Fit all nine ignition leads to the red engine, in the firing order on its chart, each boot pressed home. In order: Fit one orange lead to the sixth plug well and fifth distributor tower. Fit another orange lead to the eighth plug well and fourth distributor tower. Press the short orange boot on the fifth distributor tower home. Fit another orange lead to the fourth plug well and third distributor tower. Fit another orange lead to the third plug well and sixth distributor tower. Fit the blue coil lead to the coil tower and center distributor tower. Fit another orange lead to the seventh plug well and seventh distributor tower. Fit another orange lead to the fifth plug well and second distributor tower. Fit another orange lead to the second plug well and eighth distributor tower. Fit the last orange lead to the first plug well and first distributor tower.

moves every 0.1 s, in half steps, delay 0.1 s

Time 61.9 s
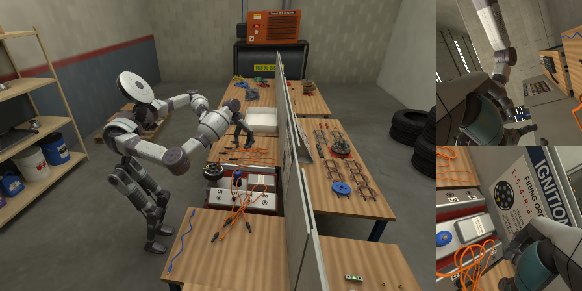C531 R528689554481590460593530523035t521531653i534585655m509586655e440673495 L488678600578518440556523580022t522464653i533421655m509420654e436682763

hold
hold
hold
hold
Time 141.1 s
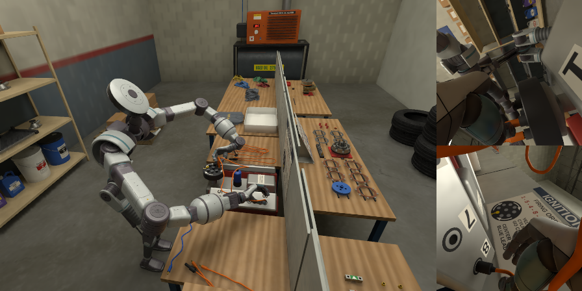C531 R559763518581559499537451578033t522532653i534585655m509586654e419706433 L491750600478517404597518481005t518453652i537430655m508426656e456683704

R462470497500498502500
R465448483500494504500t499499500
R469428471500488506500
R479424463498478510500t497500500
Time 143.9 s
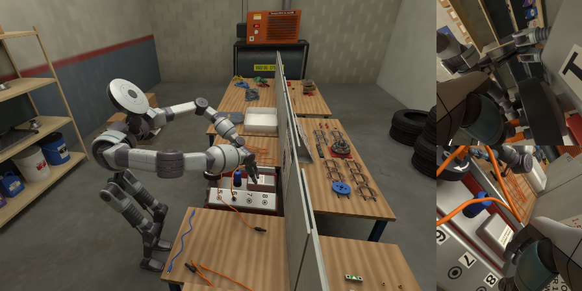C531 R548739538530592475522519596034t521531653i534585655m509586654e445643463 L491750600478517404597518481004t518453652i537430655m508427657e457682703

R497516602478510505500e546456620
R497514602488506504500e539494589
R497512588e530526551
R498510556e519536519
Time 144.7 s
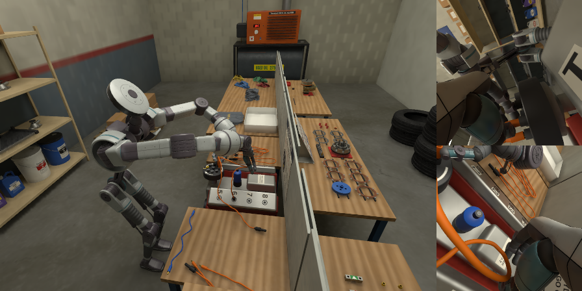C531 R546742561526590464526530592034t521531653i534585655m509586654e454643483 L491750601478517404597518481004t518453652i537430655m508427657e457682703

R520476497t500499500
R538450491
R551430482e500494506
R553432468502504502500e498496502
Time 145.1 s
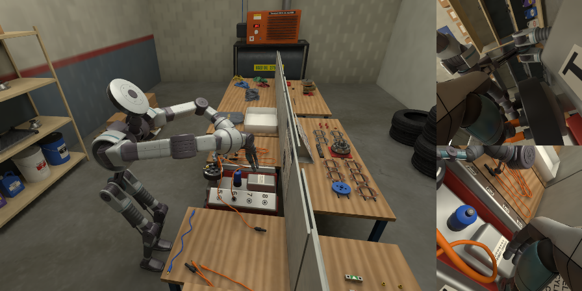C531 R552733559526590464526530592035t521530653i534585655m509586654e454643483 L491750601478517404597518481004t518453652i537430655m508427657e457682703

R542450437508510502500e491502474
R525484407514514504500e484520441
R512504390516516505500e475524423
R504518388518518507500e471530421
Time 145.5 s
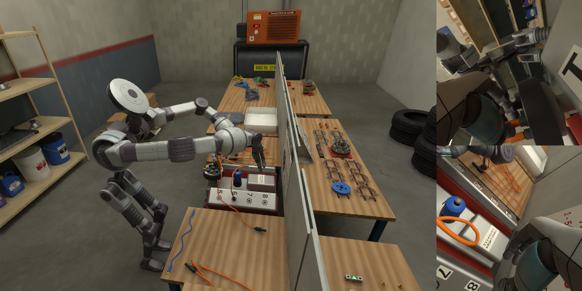C531 R558727542520593469533523591035t521530653i534585655m509586654e451646474 L491750601478517404597518481004t518453652i537431655m508427657e457682703

R502520390518518507500e467530423
R502520392516518507500e468530431
R504518392516518505500e468532435
R502526392516518505500e468540437
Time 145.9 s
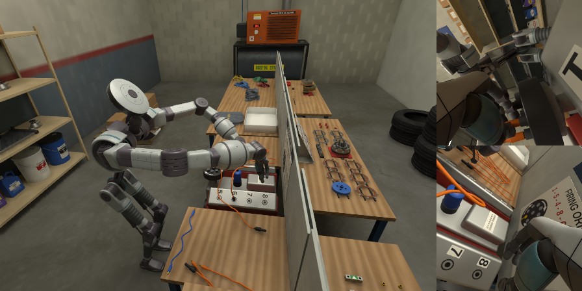C531 R558731520513597479545513588035t521530653i534585655m509586654e444652459 L491750601478517404597518481004t518453652i537431655m508427657e457682703

R498536392516518507500e466542441
R495544400516516507500e470544449
R495554408516516505500e472550453
R493568414514516504500e475556459
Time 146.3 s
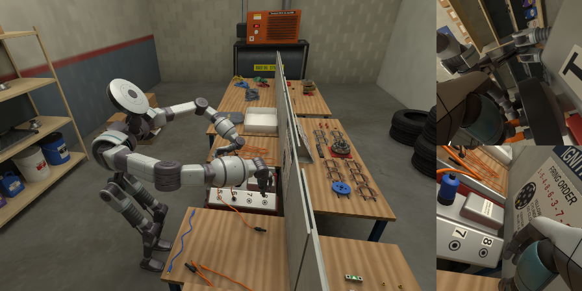C531 R557740499507599490555505583035t521530653i534585655m509586654e438662447 L491750601478517404597518481004t518453652i537431655m508427657e457682703

R491576418514516504500e475556463
R491576422514514504500e477556469
R489580424514514504500e479558473
R488576426512514504500
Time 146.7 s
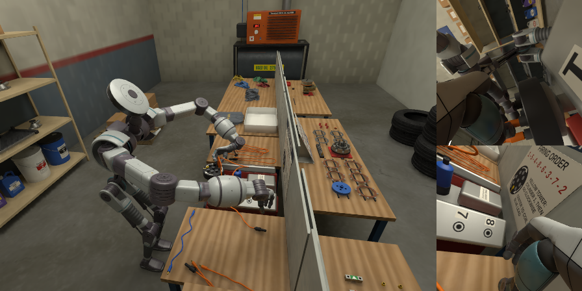C531 R555756482502600500564499577035t521530653i534585655m509586654e433674440 L491750601478517404597518481004t518453652i537431655m508427657e457682703

R490564436510512504500
R494550450508508502500
R497528474504504500500
R498512492
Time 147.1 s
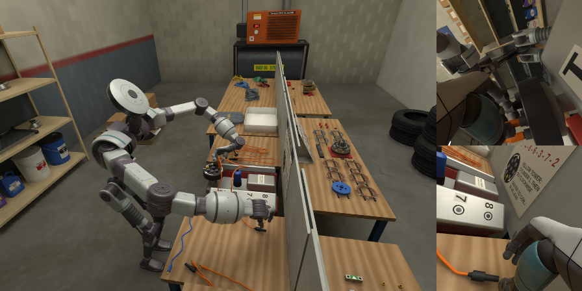C531 R553766472501600506568496573035t521530653i534585655m509586654e430682438 L491750601478517404597518481004t518453652i537430655m508427657e457682703

R502500502
hold
hold
hold
R492518510500490500500
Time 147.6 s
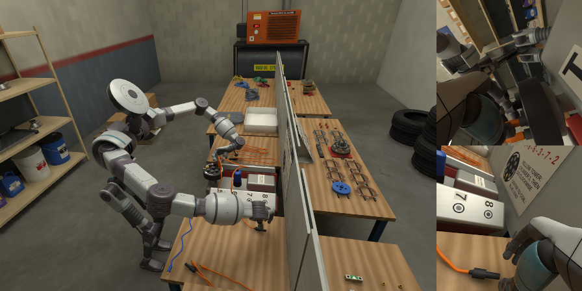C531 R553766472501600505569495573035t521530653i534585655m509586654e430683438 L491750601478517404597518481004t518453652i537431655m508427657e457682703

R483536519500480500500
R475552527500474502500e508530512
R475552527500470500500e510530514
R477550523500474500500e510530514
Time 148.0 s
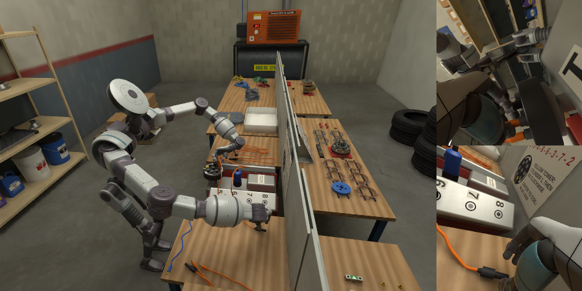C531 R549773476500600505557496582035t521530653i534585655m509586654e431689440 L491750601478517404597518481004t518453652i537430655m508427657e457682703

R481544517500480502500e508528514
R490532512500488502500e508520512
R496526506e506514508
R500522502500498500500
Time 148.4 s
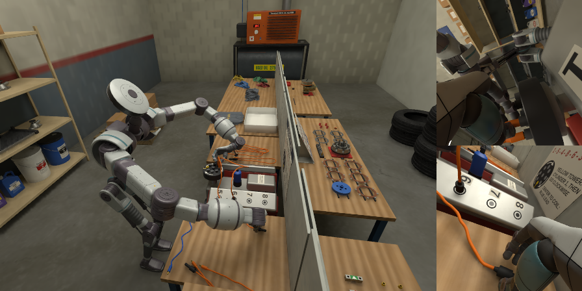C531 R545782479499600505546496589035t521530653i534585655m509586654e432693442 L491750601478517404597518481004t518453652i537430655m508427657e457682703

R502522500
R502522500
R502520500
R500514500
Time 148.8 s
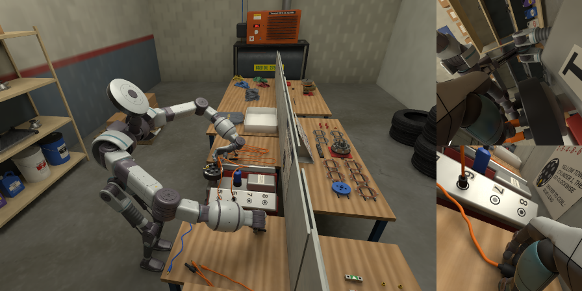C531 R545786480499600506546495589035t521530653i534585655m509586654e433696443 L491750601478517404597518481004t518453652i537431655m508427657e457682703

hold
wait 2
R500508500
R500506500t500501500i500498500m500499500
Rt500504500i500495500m500495500
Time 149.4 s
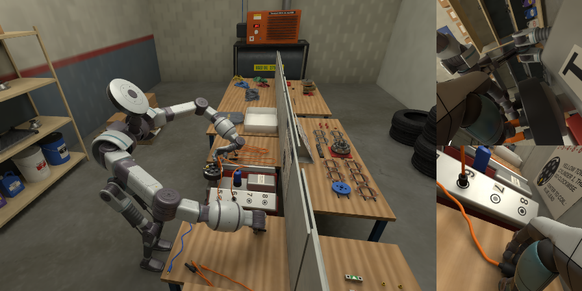C531 R545786479499600505546496589035t521530653i534585655m509585654e433696443 L491750601478517404597518481004t518453652i537431655m508427657e457682703

Ri500495500
Rt500504500i500495500m500495500
Rt500505500i500495500m500495500
Rt500505500i500495500m500495500
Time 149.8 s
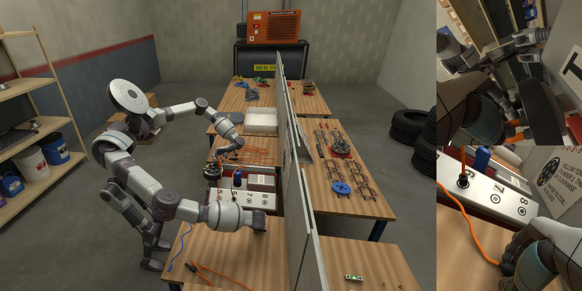C531 R545786479499600505546496589026t521533653i534579655m509579654e433696443 L491750601478517404597518481004t518453652i537431655m508427657e457682703

Rt500505500i500495500m500495500
Rt500506500i500494500m500495500
Rt500506500i500499500m500495500
Rt500501499m500495500
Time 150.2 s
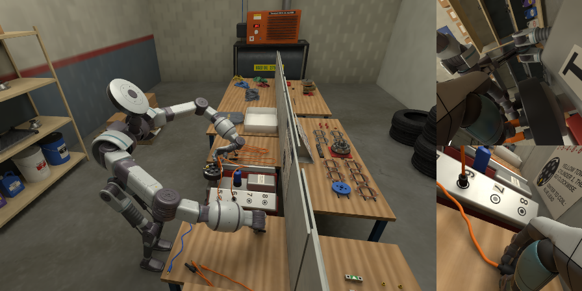C531 R545785479499600505546496589019t521535654i534575655m509574655e433696443 L491750601478517404597518481004t518453652i537431655m508427657e457682703

Rt500508498i499495499m500498499
Rt501517495i498490497m499495497
Rt502527492i498486495m499491495
Rt503529491i498486495m499489495
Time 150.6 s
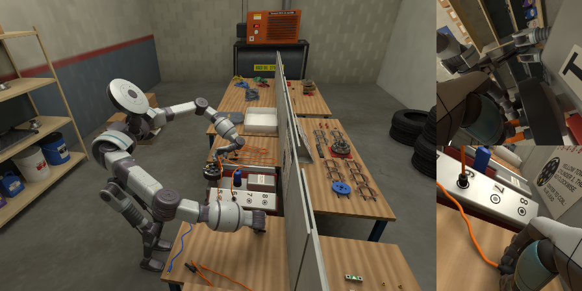C531 R545786479499600505546496589016t521536653i534573655m509572654e433696443 L491750601478517404597518481004t518453652i537431655m508427657e457682703

hold
hold
Rm499489495
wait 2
R500492500
R498480500500504500500
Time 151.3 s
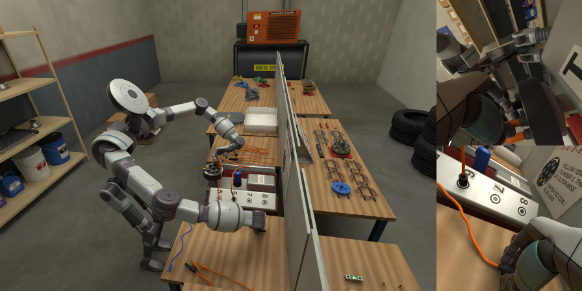C531 R545785480499600505546496589016t521537653i534573655m509573654e433695443 L491750601478517404597518481004t518453652i537431655m508426657e457682703

R488480496500514500500
R478490493502522500500e465472459
R468498491502530500500
R462500491502536500500
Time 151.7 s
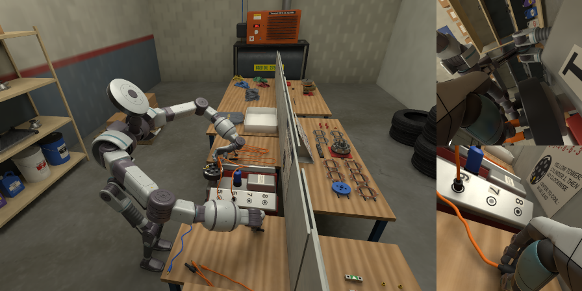C531 R541782478499600505558496581016t521537653i534573655m509573654e426690435 L491750601478517404597518481004t518453652i537430655m508427657e457682703

R458500489500538500500
R458500489500538498500
R460498491500538498500e463440467
R460502491502538500500
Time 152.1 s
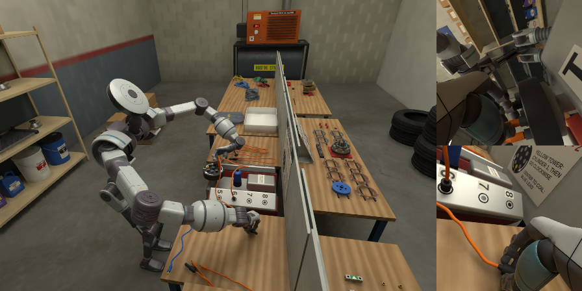C531 R532783476502600505579496562016t521537653i534573655m509573654e416680425 L491750601478517404597518481004t518453652i537431655m508427657e457682703

R464500491500538500500e478430485
R464502491500534502500
R472500493500528500500
R480500495500522500500
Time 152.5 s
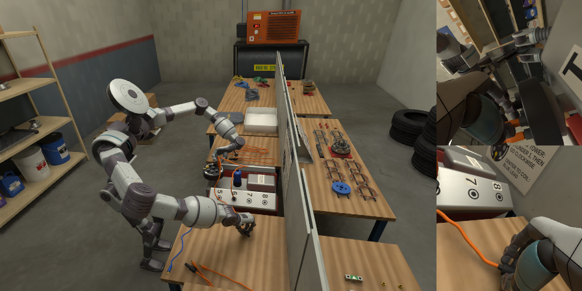C531 R524782474503600505591495540016t521537653i534573655m509573654e414664425 L491750601478517404597518481004t518453652i537431655m508427657e457682703

R484500495500516502500e521438525
R484500497500514502500e504470508
R482504495500514502500e480504485
R478502495500520502500e451548458
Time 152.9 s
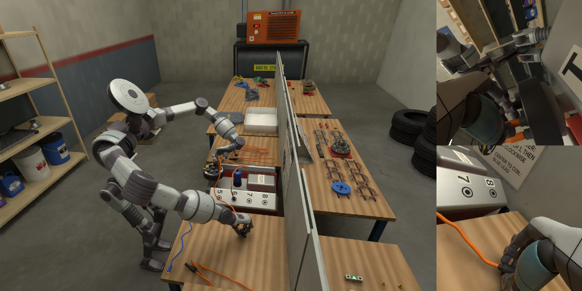C531 R521782473503600505595495530016t521537653i534573655m509573654e415656426 L491750601478517404597518481004t518453652i537430655m508427657e457682703

R470504491500530502500e424586439
R462502487500538500500e412596439
R458498485500540498500
R460496487500540498500t505527491i497485494
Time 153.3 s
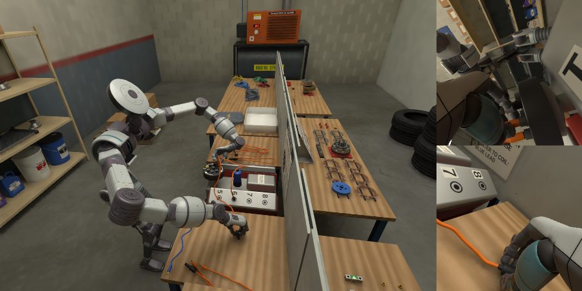C531 R513782471504600504600496506016t521537653i534573655m509573654e399673415 L491750601478517404597518482004t518453652i537430655m508427657e457682703

R460502489500540500500
R460504491500540500500
R460504491500538500500
R462502495500538500500e484512493
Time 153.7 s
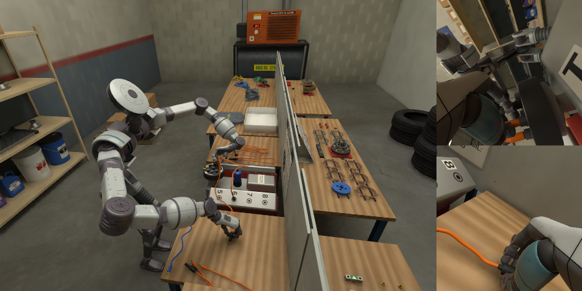C531 R505782468505600503597496477015t521537653i534573655m509572654e391679412 L491750601478517404597518481004t518453652i537431655m508427657e457682703

R464502497500538500500e494506498
R464504499500538502500
R464504499498538502500
R466502499498540502500
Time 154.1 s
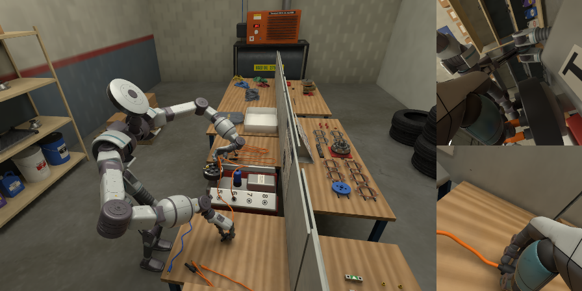C531 R497782467506600501587495450015t521537653i534573655m509573654e390681411 L491750601478517404597518481004t518453652i537431655m508427657e457682703

R466502499500540502500
R466504499500538502500e512504504
R466504501500538502500e520502509
R470504501500536502500
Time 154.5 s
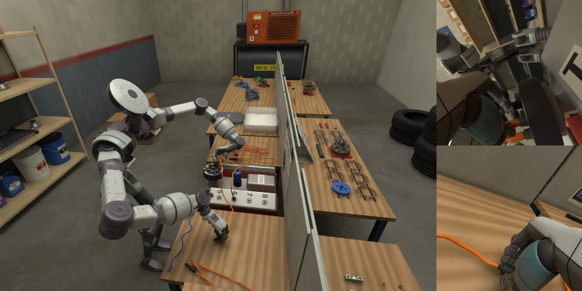C531 R490782466506600500572495430015t521537653i534573655m509573654e391683412 L491750601478517404597518481004t518453652i537431655m508427657e457682703

R476504499500530502500
R482512499500520502500
R490522502500510502500
R498522502t502514497i498493498m500494498
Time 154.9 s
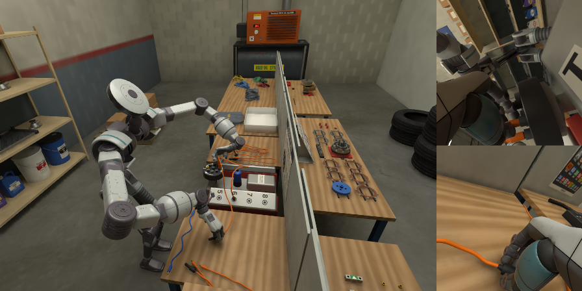C531 R485784466506600499557495418015t521537653i534573655m509573654e393685413 L491750601478517404597518481004t518453652i537431655m508427657e457682703

R502514500t500501500i500499500m500499500
Rt500499500i500501500m500501500
R500504500
Rt500499499i500501499m500500499
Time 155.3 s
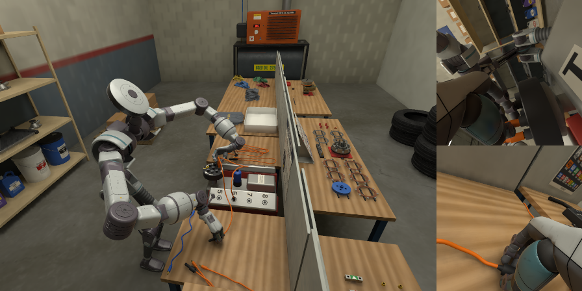C531 R485785466506600499557496418019t520535653i534575655m509575655e394685413 L491750601478517404597518481004t518453652i537431655m508427657e457682703

Ri500501500m500501500
Rt501495500i500506500m500505499
Rt501491500i500510500m500510500
Rt501489501i500509500m500511500
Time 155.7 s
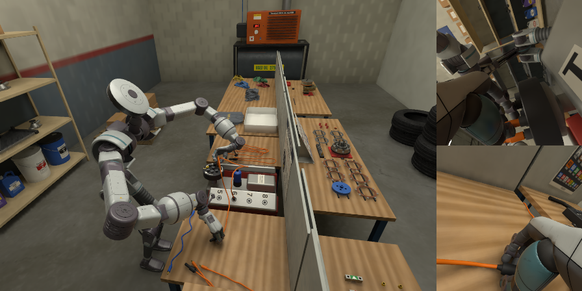C531 R485785466506600499557496418027t521533653i534580655m509580654e394685413 L491750601478517404597518481004t518453652i537431655m508427657e457682703

Rt501490500m500507500
Rm500502500
Rt500495500i499501500
R502488500t500498501
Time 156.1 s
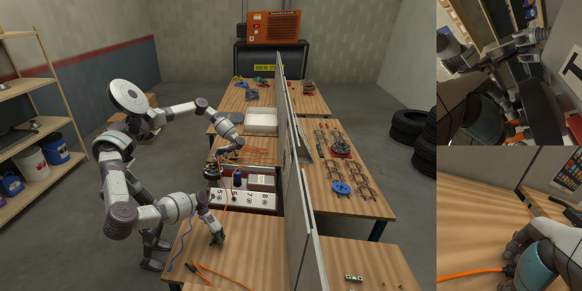C531 R485786466506600499557496418040t522525653i534585655m509586654e394685413 L491750601478517404597518481004t518453652i537431655m508427657e457682703

R502464500e496480498
R502436500t500503501e488472494
R500418500t500506500e486464494
R498420502t500506500
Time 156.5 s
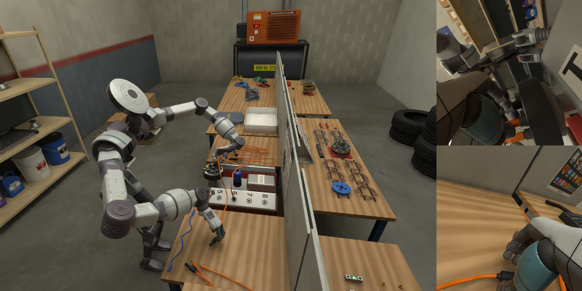C531 R485776466506600499557496418041t522525654i533586655m509586654e392682412 L491750601478517404597518481004t518453652i537430655m508427657e457682703

R502430500
R502456500
hold
R502496500
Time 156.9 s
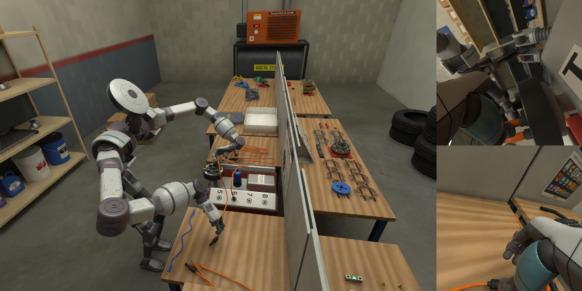C531 R485764466506600499557495418036t522530654i533586655m509586654e389677411 L491750601478517404597518481004t518453652i537431655m508427657e457682703

hold
hold
R502500500500492496500
R500500502500480490500
R498500502503472484500
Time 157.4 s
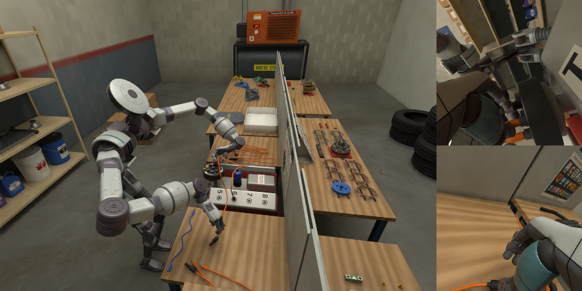C531 R485763466508600499560494420036t522530654i533586655m509586654e386677409 L491750601478517404597518481004t518453652i537430655m508426657e457682703

R500500502503468482500e439504480
R500500502503466482500
R502500502503466482500
R500500502503466482500
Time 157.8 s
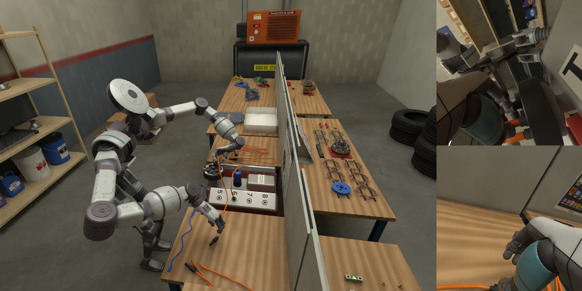C531 R486763467519598503576487436036t522530654i533586655m509586654e374678406 L491750601478517404597518481004t518453652i537430655m508427657e457682703

R500500500501466482500
R500500500501464482500
R502500502499464484500
R502502502499464484500e456498495
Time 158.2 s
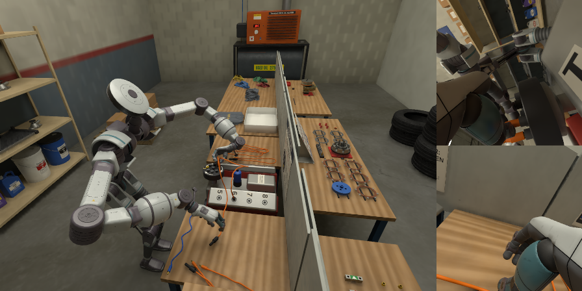C531 R486763468529595510587477457036t522530654i533586655m509586654e362680404 L491750601478517404597518481004t518453652i537431655m508427657e457682703

R502502502497464484500
R502500502497464484500
R502500500496466486500
R502500500494464486500
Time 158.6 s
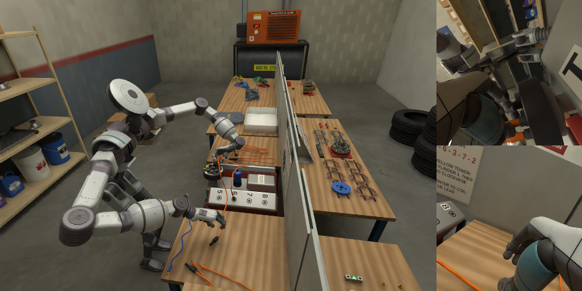C531 R486762469537592515592466481036t522530654i533586655m509586654e354680403 L491750601478517404597518481004t518453652i537431655m508427657e457682703

R502500500492464486500
R502500502492464488500
R504500502492466488500
R504500502492466488500
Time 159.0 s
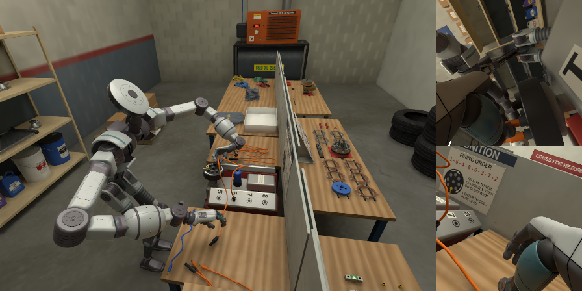C531 R487762470541589520590457507036t522530654i533586655m509586654e351681402 L491750601478517404597518481004t518453652i537431655m508427657e457682703

R504500502492464488500
R504498502490464488500
R504500502490466490500
R504500502490466492500
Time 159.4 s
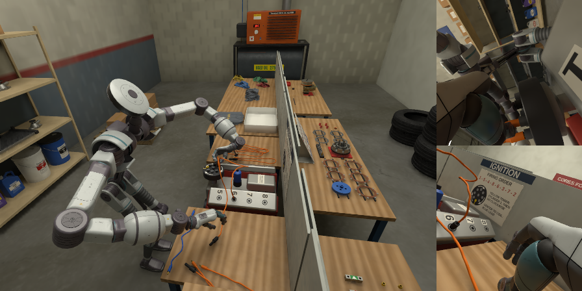C531 R487762470543587525581451532036t522530654i533586655m509586654e350683403 L491750601478517404597518481004t518453652i537431655m508427657e457682703

R504500502488464492500
R506498502488464490500
R506498504488466492500
R504498504488466492500
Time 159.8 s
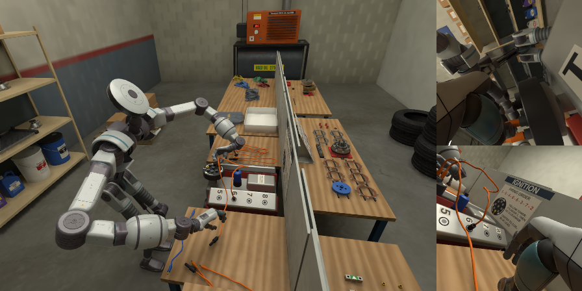C531 R488761471543586528568449553036t522530654i533586655m509586654e352684403 L491750601478517404597518481004t518453652i537430655m508427657e457682703

R506498504488466492500
R506500502488466494500
R506500504486464496500
R506500504486464496500
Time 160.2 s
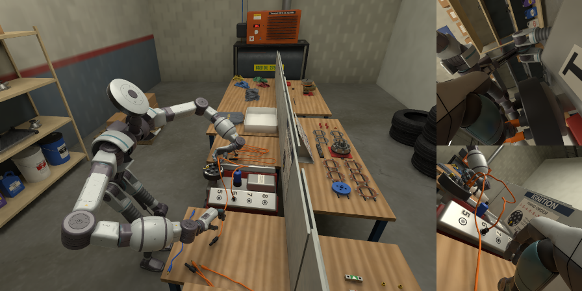C531 R489761472540586531546452574036t522530654i533586655m509586654e359685403 L491750601478517404597518481004t518453652i537431655m508427657e457682703

R506498504486466496500
R506498504486466496500
R506498504484466495500
R506498504484464497500
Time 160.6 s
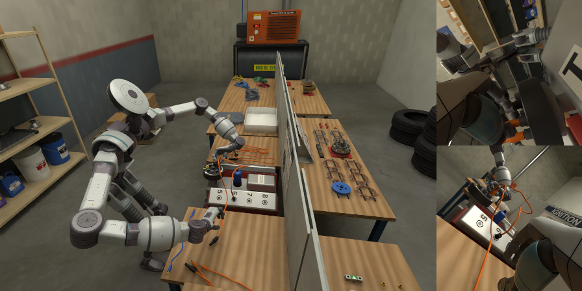C531 R489760473536588532523458588036t522530654i533586655m509586654e367685405 L491750601478517404597518481004t518453652i537431655m508427657e457682703

R506498504484464499500
R506498504486466500500
R506498506486466500500
R506498506484466499500
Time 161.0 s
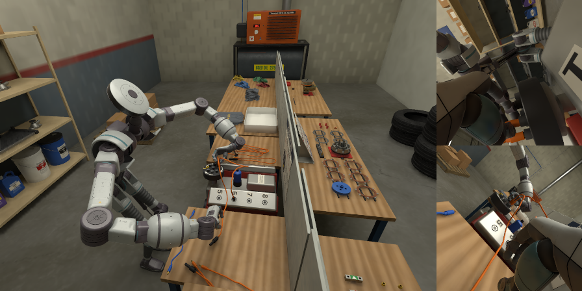C531 R490760473530590531499468595036t522530654i533586655m509586654e377684407 L491750601478517404597518481004t518453652i537430655m508427657e457682703

R508498506484466501500
R508498506484466501500
R508498506484464503500
R508498506482466505500
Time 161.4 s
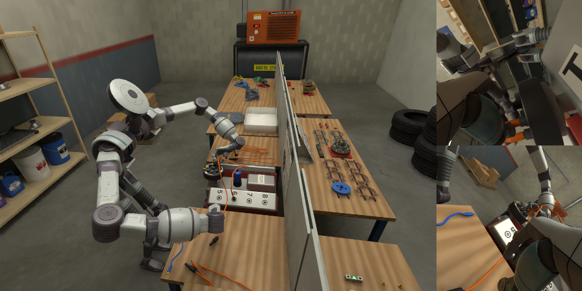C531 R490760474523593527474479594036t522530654i533586655m509586654e388683410 L491750601478517404597518481004t518453652i537431655m508427657e457682703

R506498508482466505500
R506498508482466505500
R508496508482466507500
R508498508482466509500
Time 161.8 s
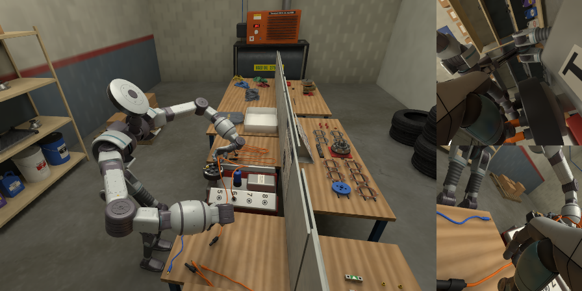C531 R491759475515597521454488588036t522530654i533586655m509586654e396681414 L491750601478517404597518481004t518453652i537431655m508427657e457682703

R508498508484468509500
R508498508484468511500
R508498508482468513500
R508500510480468513500
